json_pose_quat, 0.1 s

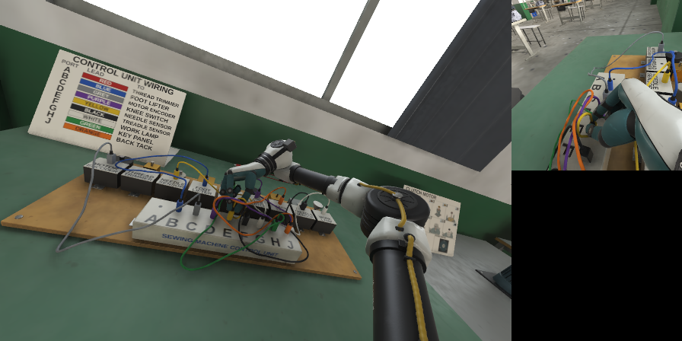R 464 -360 106, -48 53 -70, 70 71 6, 0, tips 15 34 125, 16 54 126, 6 43 74, -10 40 66, -22 40 59. Base. Head -52 10. Camera 267 -78 372, 48 -78 -41, -72 -61 33
{"arm": {"position": [0.464, -0.360, 0.106], "rotation": [0.350, -0.337, -0.857, -0.172], "gripper": 0.000, "thumb": [0.015, 0.034, 0.125], "index": [0.016, 0.054, 0.126], "middle": [0.006, 0.043, 0.074], "ring": [-0.010, 0.040, 0.066], "little": [-0.022, 0.040, 0.059]}, "base": [0.000, 0.000, 0.000], "head": [-0.914, 0.169]}

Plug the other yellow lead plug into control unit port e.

{"arm": {"position": [0.464, -0.360, 0.098], "rotation": [0.351, -0.337, -0.857, -0.171], "thumb": [0.017, 0.055, 0.117], "index": [0.020, 0.037, 0.117], "middle": [0.006, 0.043, 0.071], "ring": [-0.010, 0.040, 0.063], "little": [-0.021, 0.040, 0.057]}}
